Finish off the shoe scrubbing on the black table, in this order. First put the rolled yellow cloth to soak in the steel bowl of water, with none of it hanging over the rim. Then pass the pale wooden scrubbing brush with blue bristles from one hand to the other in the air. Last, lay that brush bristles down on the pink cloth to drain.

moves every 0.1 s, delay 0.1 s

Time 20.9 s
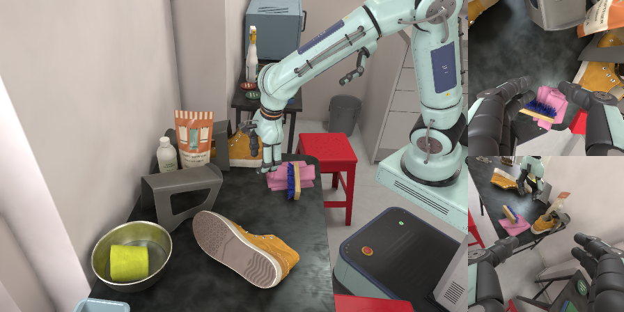C536 R583616538423552463438454564104t500436677i515562678m485562678e715538561 L519657460489598516455481587052t500538676i515464678m485464678e603542446

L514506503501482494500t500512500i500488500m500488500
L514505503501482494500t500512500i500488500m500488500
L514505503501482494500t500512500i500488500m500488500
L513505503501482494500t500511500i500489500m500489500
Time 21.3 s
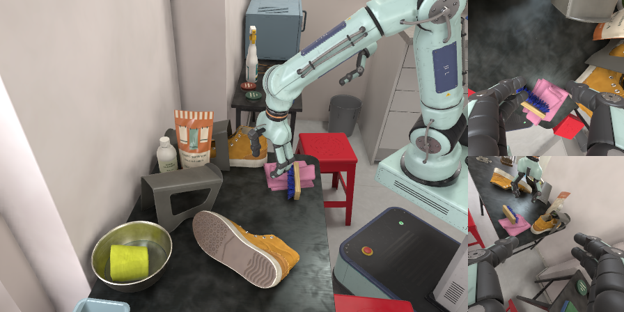C536 R583616538423552463438454564104t500436677i515562678m485562678e715538561 L525659461493599515432485572080t500552676i515450678m485450678e604542446

L513505503501483494500
L513505503500483494500
L513505503500482494500
L513505503501482494500
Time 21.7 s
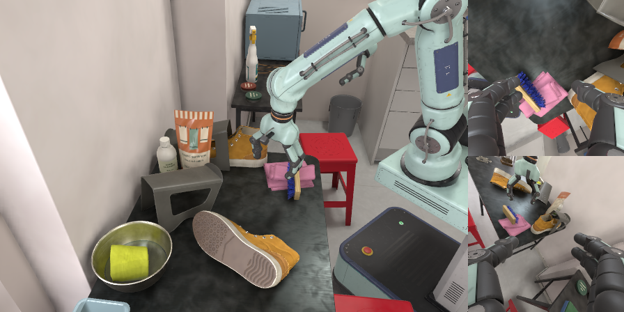C536 R583616538423552463438454564104t500436677i515562678m485562678e715538561 L530661462497599515417490554097t500561676i515441678m485441678e605542445

L513505503501483495500
L513505503501483495500
L513505503501483494500
L512505503501484495500
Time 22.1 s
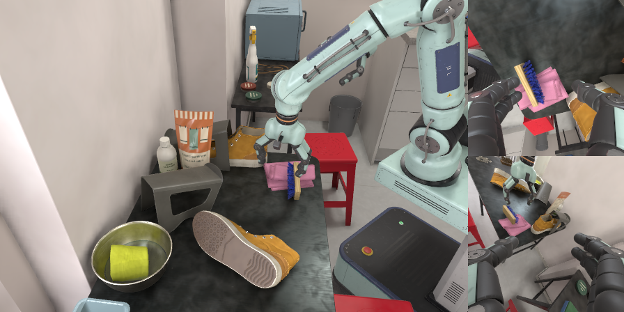C536 R583616538423552463438454564104t500436677i515562678m485562678e715538561 L536664464501599516405496530098t500561676i515441678m485441678e605541445

L510504502500486496500
L508503501500490497500
L505502501500494497500
hold
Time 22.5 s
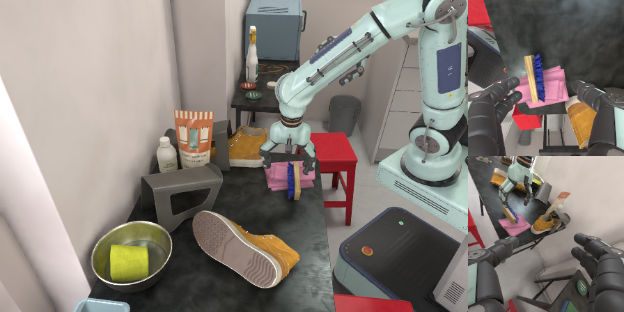C536 R583616538423552463438454564104t500436677i515562678m485562678e715538561 L540665465504599517401502510098t500561676i515441678m485441678e606541444

L501500501500499500500
L500499500
hold
L500501500
